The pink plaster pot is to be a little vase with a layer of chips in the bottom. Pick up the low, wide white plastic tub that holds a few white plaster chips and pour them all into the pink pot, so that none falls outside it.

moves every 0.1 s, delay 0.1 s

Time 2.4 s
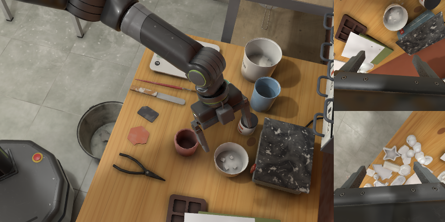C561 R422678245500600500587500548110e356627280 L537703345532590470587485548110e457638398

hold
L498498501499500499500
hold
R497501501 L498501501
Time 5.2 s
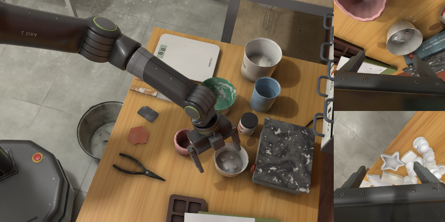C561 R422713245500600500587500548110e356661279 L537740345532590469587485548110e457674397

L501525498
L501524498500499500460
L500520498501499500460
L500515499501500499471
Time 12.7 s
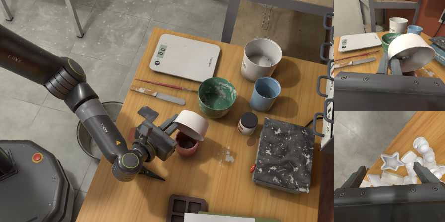C561 R422713245500600500587500548110e356661280 L509730373562519576577503436006e430703387

L497498498506500496500
L497498498507500496500
L497497497507500495500
L496498496508500495500
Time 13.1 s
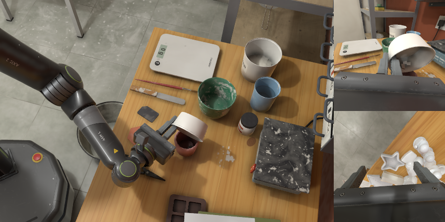C561 R422713245500600500587500548110e356661280 L508730372563509577577505437006e428704383

L496499496509500495500
L496498497509500494500
L496498497507500495500
L497498498505500497500
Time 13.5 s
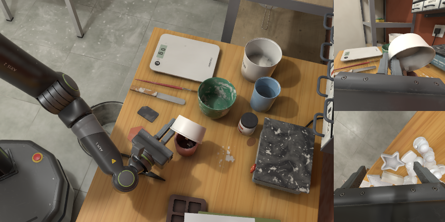C561 R422713245500600500587500548110e356661280 L507730370563493578578507438006e426706378

L498499499503500498500
hold
hold
hold
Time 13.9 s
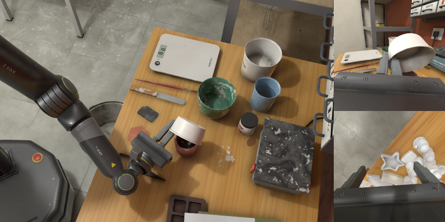C561 R422713245500600500587500548110e356661280 L507730369563491577578507438006e426706377

hold
hold
L500498503496500502500
L501498504492500505500
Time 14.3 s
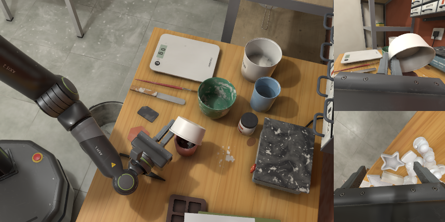C561 R422713245500600500587500548110e356661280 L507730370563496578578507437006e426706378

L502499506489500507500
L502499508486500508500
L502500508484500509500
L503500508483500510500
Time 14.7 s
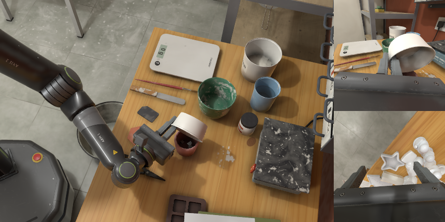C561 R422713245500600500587500548110e356661280 L508730373562517576577504436006e429703386

L504500508483500510500
L503501507484500509500
L502500506484499509500
L501499506484497510500
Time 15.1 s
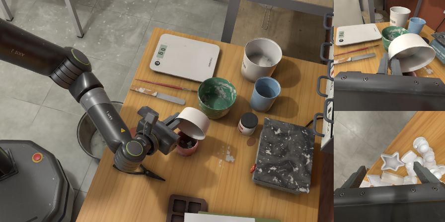C561 R422713245500600500587500548110e356661279 L510731376558544569577499436006e436697397

L500498506484496509500
L498498505484494509500
L497497504484492508500
L497496502484491507500
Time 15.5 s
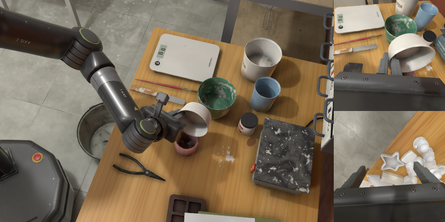C561 R422713245500600500587500548110e356661279 L510730378545567560583495444006e444686405

L499496500485490506500
L500496498486489506500
L502497495485488505500
L504497492485488504500
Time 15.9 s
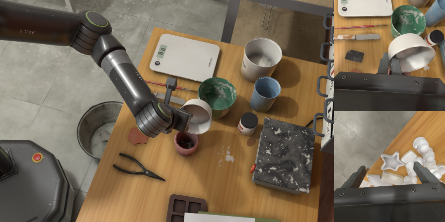C561 R422713245500600500587500548110e356661279 L511729376527584547592491462006e451676408

L506497490485489504500
L508498488485489503500
L510498486485488502500
L511498484485488501500
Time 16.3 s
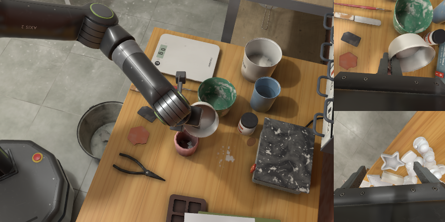C561 R422713245500600500587500548110e356661279 L516729370516594531598489482006e455670407

L512499482485489500500
L513500480485489499500
L514501480485489499500
L515501480485489498500
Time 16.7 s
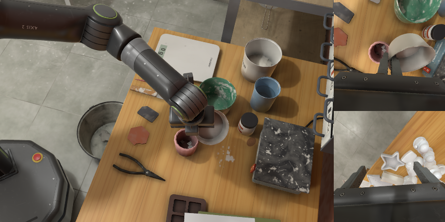C561 R422713245500600500587500548110e356661279 L521730362513598514599487499006e458668402

L516502480485488497500
L516503480485488497500
L515504480485489496500
L514507481485489495500
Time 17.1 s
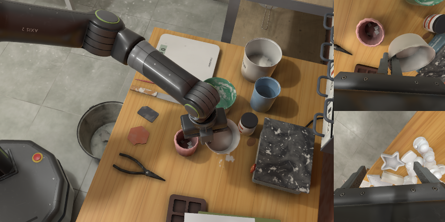C561 R422713245500600500587500548110e356661280 L529732353516598494597485520006e459669398

L513511483485489495500
L512514485486489494500
L510517488486488494500
L507521491487489494500
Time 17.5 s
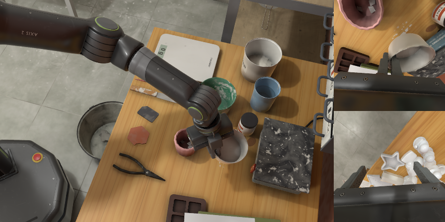C561 R422713245500600500587500548110e356661280 L535738346526594476590485540006e458673396

L503527495491493495500
L500532498496496497500
L498526499
L498516500500500499500
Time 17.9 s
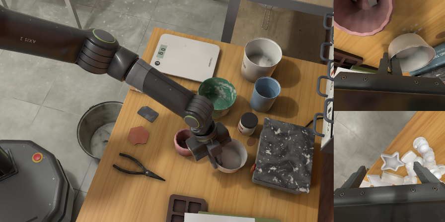C561 R422713245500600500587500548110e356661280 L537752344533590471586484548006e455679391

L498509501
L497505501
hold
hold
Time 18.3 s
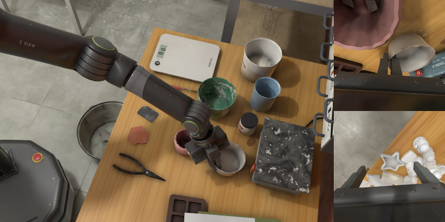C561 R422713245500600500587500548110e356661280 L537755345533590471586484548006e455680389

L498498500500500500534
hold
hold
hold
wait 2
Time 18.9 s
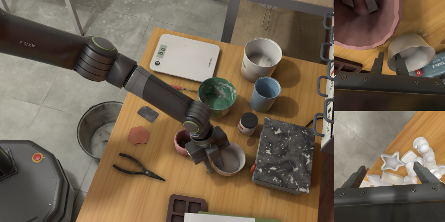C561 R422713245500600500587500548110e356661280 L537755344533590471586484548040e455680388

L498497501
L497489502
L496479503500500500540
L494467505500500500540
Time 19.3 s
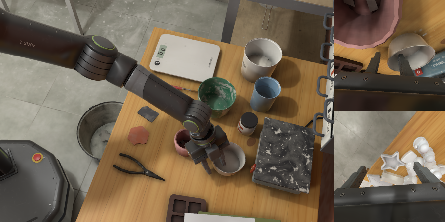C561 R422713245500600500587500548110e356661280 L536750345533590471586484548040e455679392

L491459506500500500540
L490456508500500500540
L490457508499500500540
L491462508499500500540
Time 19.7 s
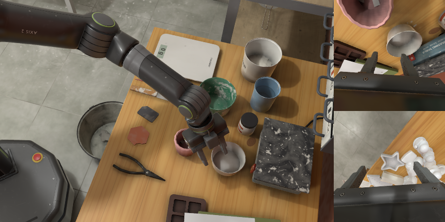C561 R422713245500600500587500548110e356661280 L533735348533590471586484548067e456669407

L491467507500500500536
L493474506
L494482504
L496491502
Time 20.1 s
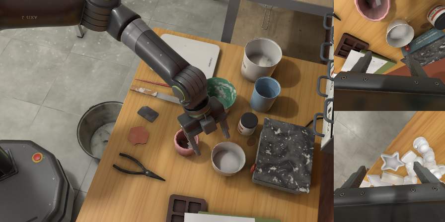C561 R422713245500600500587500548110e356661279 L530722350533590471586484548088e457659414

L498496501
hold
hold
hold
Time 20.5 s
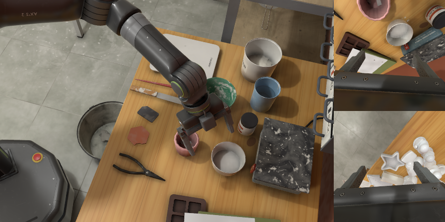C561 R422713245500600500587500548110e356661279 L530721350533590471586484548110e457658415

hold
hold
hold
L498499501
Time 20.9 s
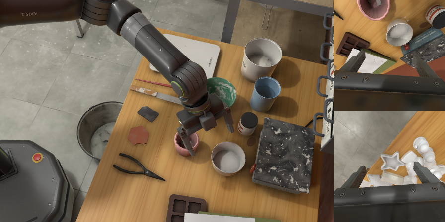C561 R422713245500600500587500548110e356661279 L530721350533590471586484548110e457658415

hold
hold
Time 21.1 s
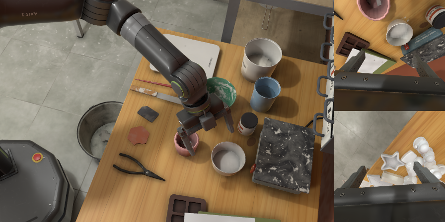C561 R422713245500600500587500548110e356661279 L530721350533590471586484548110e457658415

hold
hold
hold
hold
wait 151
done
